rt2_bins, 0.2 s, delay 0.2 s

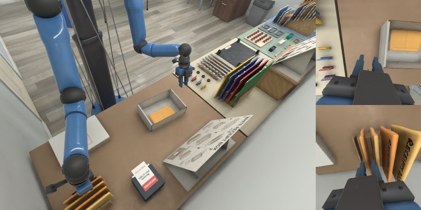R 567 -514 139, -3 -20 -98, 99 -11 0, 20. L 485 262 132, 28 -11 -95, -36 -93 0, 28. Base. Camera 833 -425 914, -36 46 -81, 72 69 7

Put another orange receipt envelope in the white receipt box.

0 128 128 127 128 127 126 254 128 128 128 128 128 128 180 128 128 128
